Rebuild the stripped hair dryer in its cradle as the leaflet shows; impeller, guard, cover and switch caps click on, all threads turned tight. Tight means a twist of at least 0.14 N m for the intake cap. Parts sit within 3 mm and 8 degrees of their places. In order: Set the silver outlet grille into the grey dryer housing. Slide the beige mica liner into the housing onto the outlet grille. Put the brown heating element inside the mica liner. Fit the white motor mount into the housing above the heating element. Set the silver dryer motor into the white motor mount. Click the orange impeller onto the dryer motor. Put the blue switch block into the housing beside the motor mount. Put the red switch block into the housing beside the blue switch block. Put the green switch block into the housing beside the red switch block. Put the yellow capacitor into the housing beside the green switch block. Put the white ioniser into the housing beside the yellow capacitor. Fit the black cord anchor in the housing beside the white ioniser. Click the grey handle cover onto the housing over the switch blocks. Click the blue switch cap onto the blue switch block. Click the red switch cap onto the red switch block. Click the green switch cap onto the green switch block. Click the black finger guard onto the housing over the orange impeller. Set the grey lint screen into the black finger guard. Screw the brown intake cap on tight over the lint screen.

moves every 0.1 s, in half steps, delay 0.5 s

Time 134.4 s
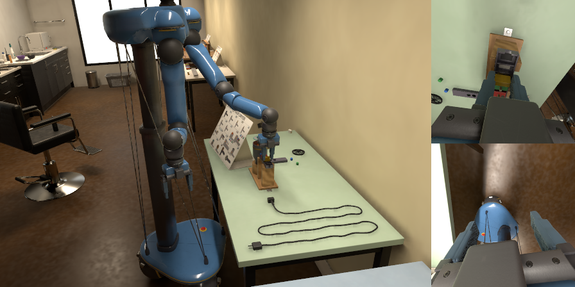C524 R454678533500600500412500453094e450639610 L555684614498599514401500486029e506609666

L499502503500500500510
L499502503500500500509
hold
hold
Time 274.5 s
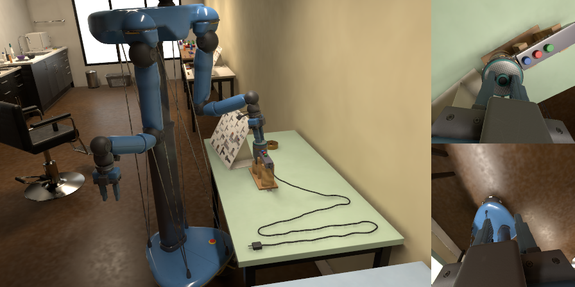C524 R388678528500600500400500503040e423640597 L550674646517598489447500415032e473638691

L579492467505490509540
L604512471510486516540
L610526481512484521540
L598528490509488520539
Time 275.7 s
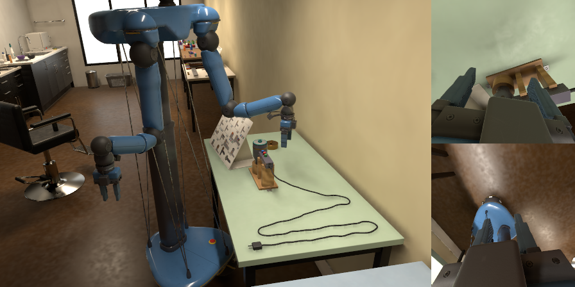C524 R388678528500600500400500503040e423639597 L583675639499600500460500408094e512635671

L500502500
hold
hold
B499500503
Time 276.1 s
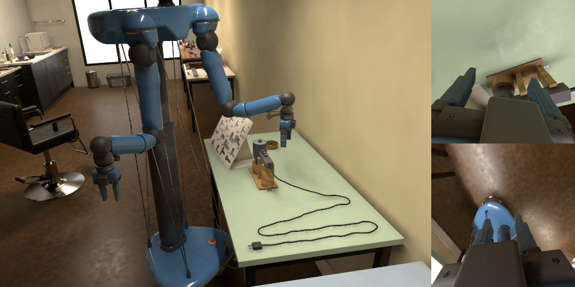C524 R388678528500600500400500503040e423639597 L582675639500600500460500408094e512635672

B497501513
B494503528
B491504542
B487505553
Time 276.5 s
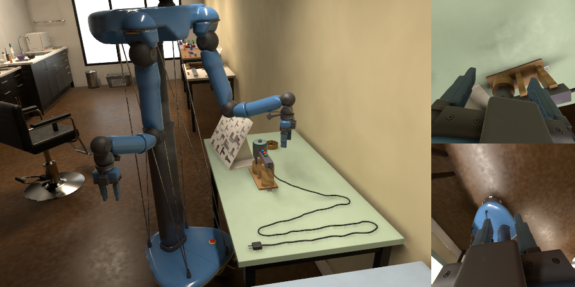C524 R388678528500600500400500503040e423639597 L582676639500600500460500408094e512635672

B485506561
B484506568
B484506571
B484506571
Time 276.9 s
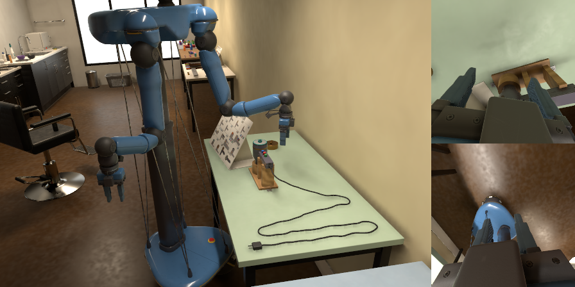C524 R397679526500600501400500495040e426639598 L582676652500600501467501406094e509635680

B484505567
B486505560
B488505551
B491504539
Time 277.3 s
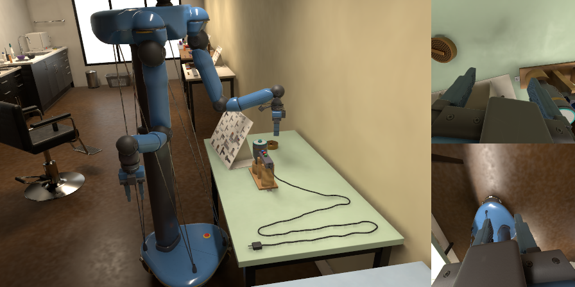C524 R419678527500600500403500475040e433639602 L574676688500600500487500401094e497635699

B494502525
B498501511
hold
hold
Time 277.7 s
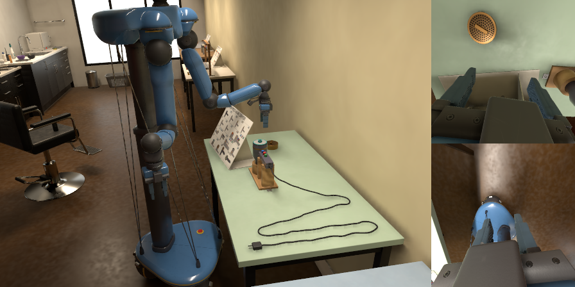C524 R438678530500600500410500457040e438639607 L561676718500600500506500400094e484635715

hold
hold
hold
hold
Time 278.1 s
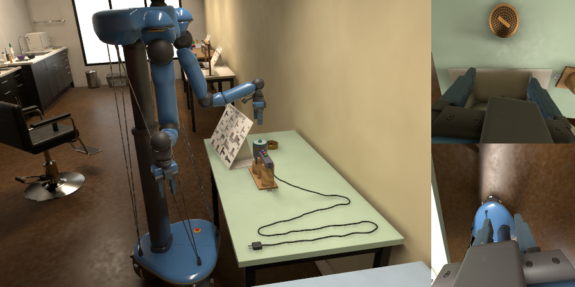C524 R443678532500600500412500453040e440639609 L557676725500600500510500401094e480635718

hold
hold
L520524504
L539550511500498500500
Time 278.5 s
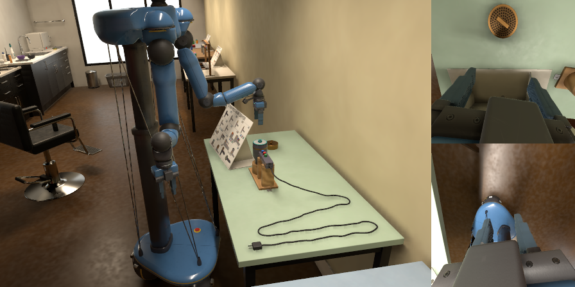C524 R443678532500600500412500453040e440639609 L557676725500600500510500401094e480635718

L556568517
L567580521500496500500
L569584521
L563582520500498498500
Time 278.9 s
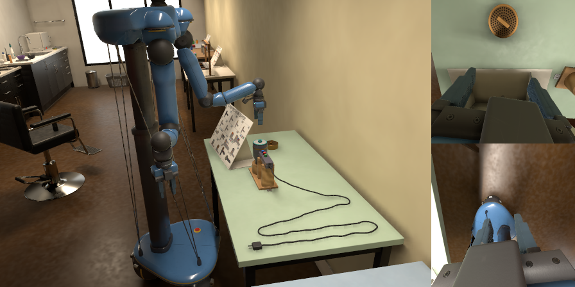C524 R443679532500600500412500453040e440639609 L559678725500600500510500401094e481635718

L546578513500498498500
L525570507500498498500
L509542504
L502514502
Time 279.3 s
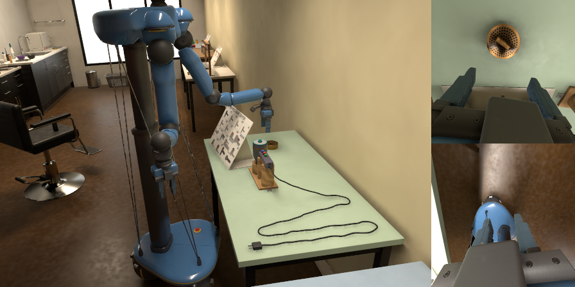C524 R443678532500600500412500453040e440639609 L571693729499600500513500401094e490632720

hold
hold
hold
hold
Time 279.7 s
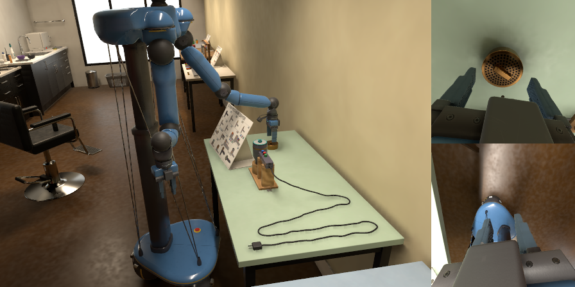C524 R443678532500600500412500453040e440639609 L579709731499600500514500401094e505623722

L500498500
hold
L498498502
hold
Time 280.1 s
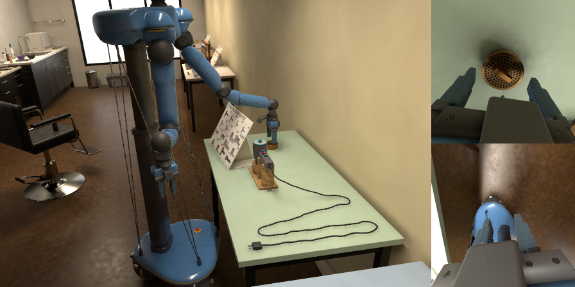C524 R443678532500600500412500453040e440639609 L579710732500600500514500401094e505623722

hold
hold
L500520498
L502540498
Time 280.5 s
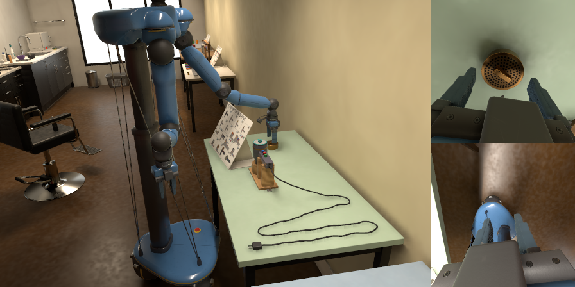C524 R443678532500600500412500453040e440639609 L579709732500600500514500401094e505623722

L502540500
L502532500
L500518500
L500504500
hold
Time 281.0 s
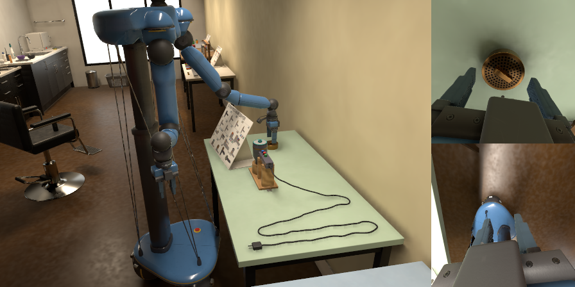C524 R443678532500600500412500453040e440639609 L579713732499600500514500401094e507621723

L500498500500500500497
hold
L500500500
hold
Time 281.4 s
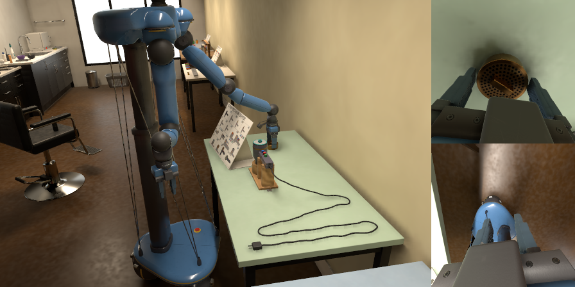C524 R443678532500600500412500453040e440639609 L579718732500600500514500401094e512618723

L500500500500500500497
hold
L500498500500500498497
hold
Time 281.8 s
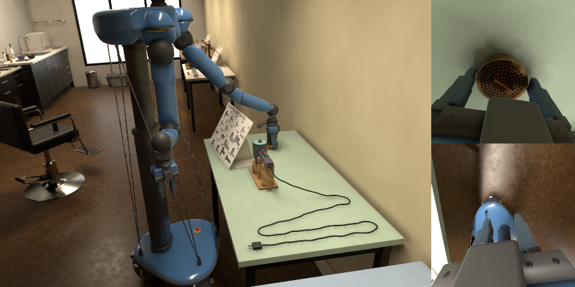C524 R443678532500600500412500453040e440639609 L579718732500600500514500401094e512618723

L498500500500500500497
hold
L500496500500500500497
L500472500500500500497
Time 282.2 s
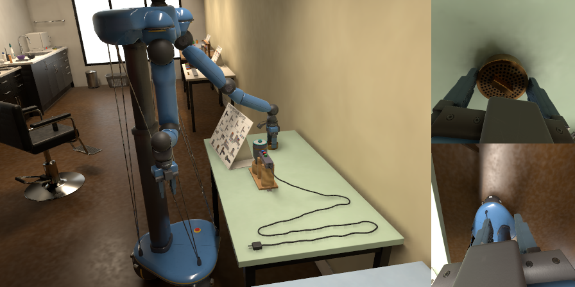C524 R443678532500600500412500453040e440639609 L579718732500600500514500401085e511618723

L500448502500500500497
L498460502
L498486500500500500497
hold
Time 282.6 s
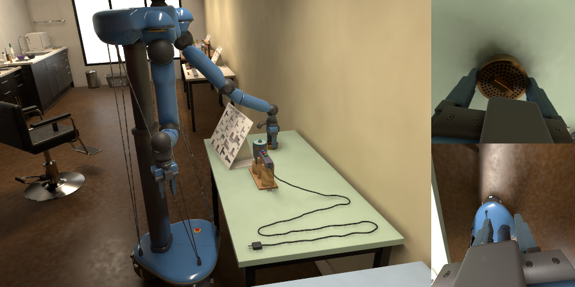C524 R443678532500600500412500453040e440639609 L579718732500600500514500401084e511619723

hold
hold
hold
L496468489500488502500
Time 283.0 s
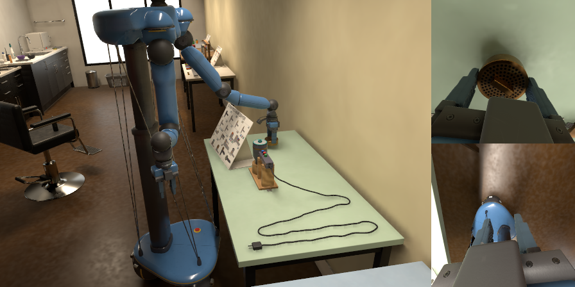C524 R443678532500600500412500453040e440639609 L579711732501600500514500401084e505623722

L491436472498474502500
L486422446498458500500
L478418423498444500500
L475420408498434500500
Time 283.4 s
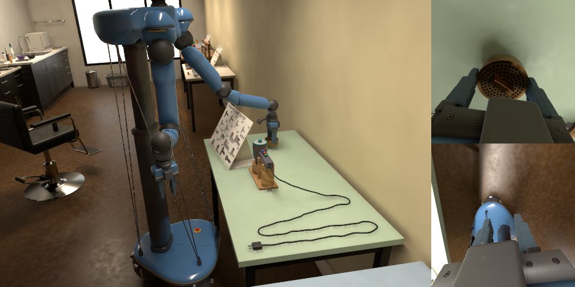C524 R443678532500600500412500453040e440639609 L579711732500600500514500401084e505623722

L474428403496428501500
L473436405492424499500
L473442407492424499500
L471446409490424498500
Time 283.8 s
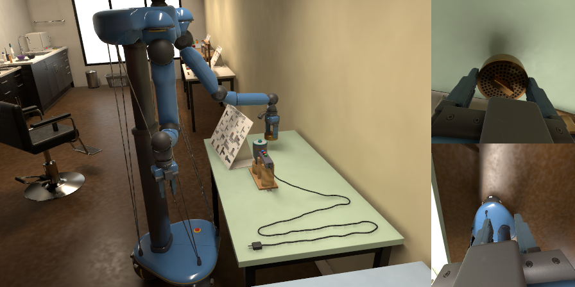C524 R443678532500600500412500453040e440639609 L576695721500600499543499410084e497628718

L471448409489424496500
L469450407489424496500
L469452405488426498500
L464454401486428497500
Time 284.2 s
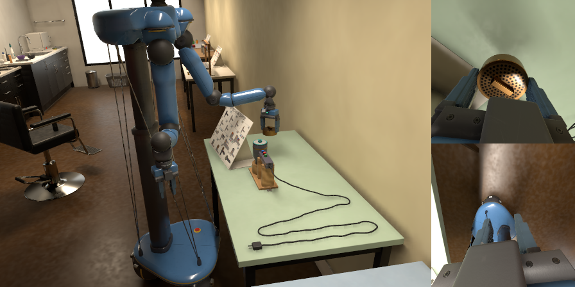C524 R443679532500600500412500453040e440639609 L571680700503600496585495447084e490632712

L458458398484428497500
L446470400488432500500
L434486410493442505500
L432506442500456512500
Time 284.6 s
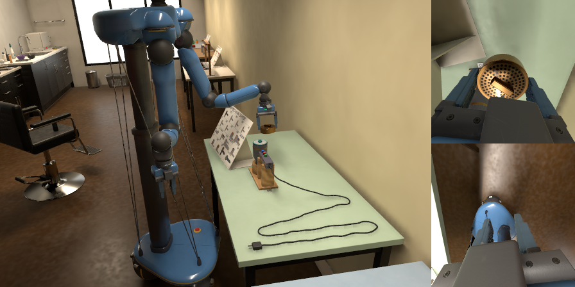C524 R443678532500600500412500453040e440639609 L564669679510599492599490503084e485633706

L440520474505470517500
L465518493504486513500
L490506500501496504500
hold
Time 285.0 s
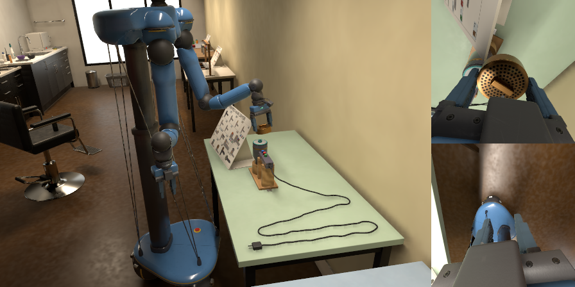C524 R443678532500600500412500453040e440639609 L554663660515598490588491547084e480634702

hold
L516500479503502505500
L532502459504502509500
L532506461506500509500
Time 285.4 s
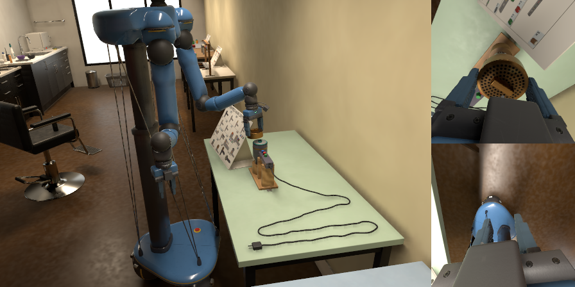C524 R443678532500600500412500453040e440639609 L544666654508600495578497563084e477635700

L521512475506500509500
L510514488505500507500
L502514498
L498514502
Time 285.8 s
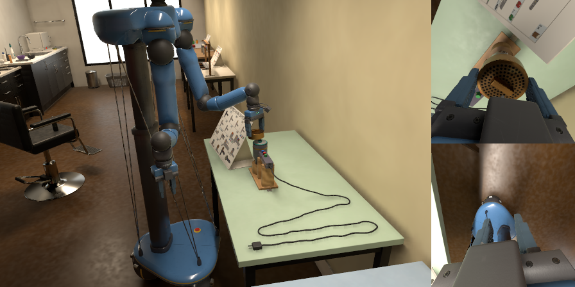C524 R443678532500600500412500453040e440639609 L547666650505600497578498562084e482632695

L498516502
L498516500
L500516500
L500510500
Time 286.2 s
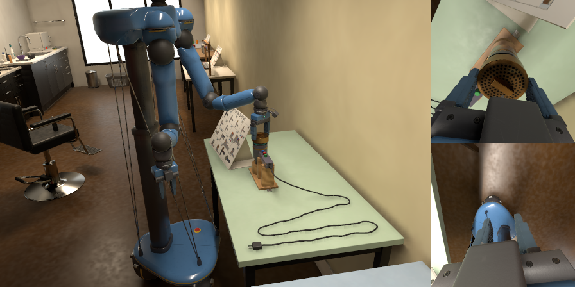C524 R443679531500600500412500453040e440639609 L550669647499600501578500562084e487629691

hold
L500502500
hold
L500502500498506500500
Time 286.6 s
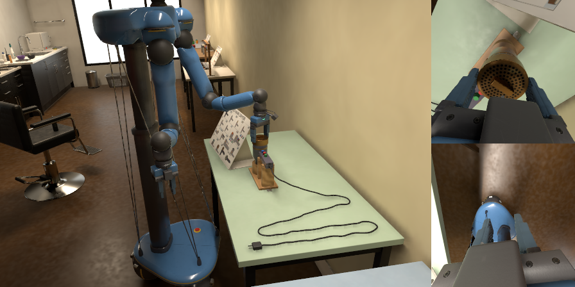C524 R443678532500600500412500453040e440639609 L550672647500600500578500562084e487630692

L502502500498542500500
L500502500500582500500
L500502500500598500500
L500502500500600500500
L500502500500600500500
L500502500500602500500
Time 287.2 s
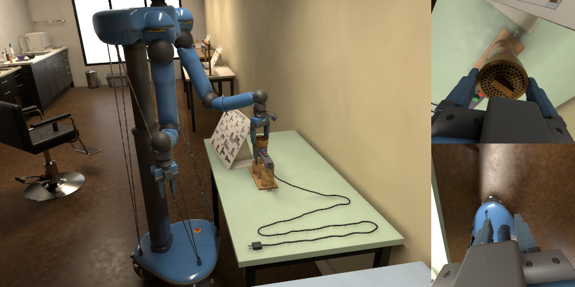C524 R443678532500600500412500453040e440639609 L550673647500600500582500557084e486630692

L500502500500602500500
L500502500500602500500
L500502500500602500500
L500502500500600500500
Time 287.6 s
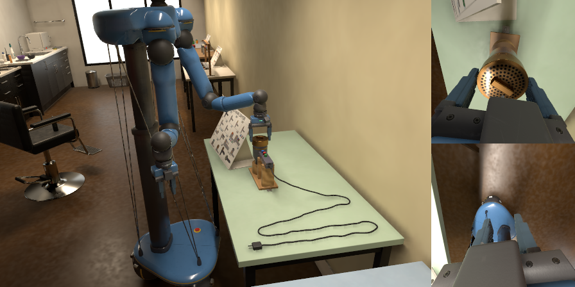C524 R443678532500600500412500453040e440639609 L550673647500600500599500488084e486630692

L498502500500600500500
L498502500500602500500
L500502500500602500500
L500502500500600500500
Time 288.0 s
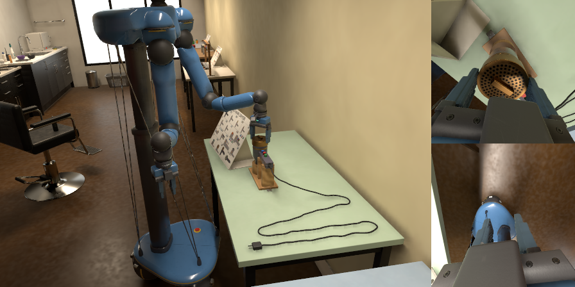C524 R443678532500600500412500453040e440639609 L550673647500600500562500422084e486630692

L498502502500600500500
L498502502500602500500
L500502502500600500500
L500502502500600500500
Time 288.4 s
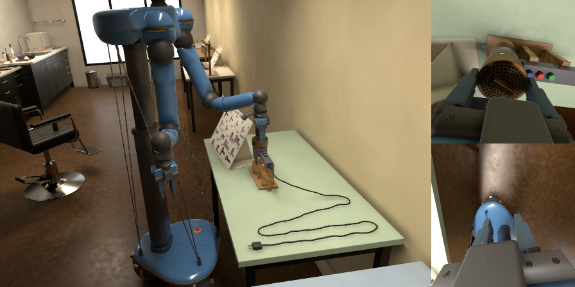C524 R443678532500600500412500453040e440639609 L550673647500600500490500400084e486630692

L500502502500600500500
L500502502502600500500
L500502502502600500500
L500502502500600500500
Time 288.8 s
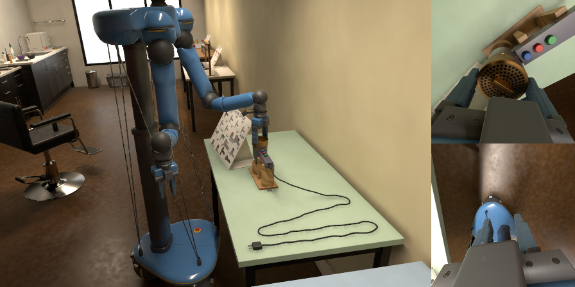C524 R443679532500600500412500453040e440639609 L550674646500600500424500436084e486630692

L500502502500600500500
L500502502500600500500
L500502500500600500500
L500502500500600500500
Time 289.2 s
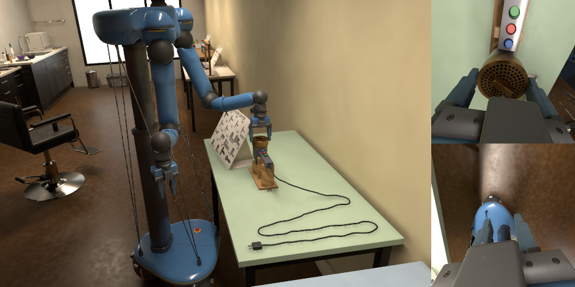C524 R443678532500600500412500453040e440639609 L550674646500600500400500507084e486630692

L500502500500600500500
L500502500500600500500
L500502500500600500500
L500502500500592500500
